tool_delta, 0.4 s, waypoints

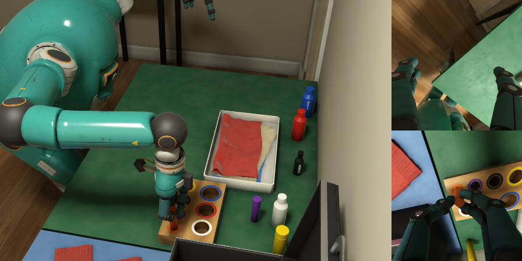R -52 761 682, 0 100 4, 37 -3 93, 4, tips 0 -10 145, 12 13 146, -12 9 147. L 13 644 1500, 8 100 -2, 54 -6 -84, 126, tips 0 75 145, 12 -74 146, -12 -74 146. Base. Camera 847, 0 62 79, 100 0 0

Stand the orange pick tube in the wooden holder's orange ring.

R499500510500500500497t500505498i500495498m500498499 Lt500501501i500500500m500500500
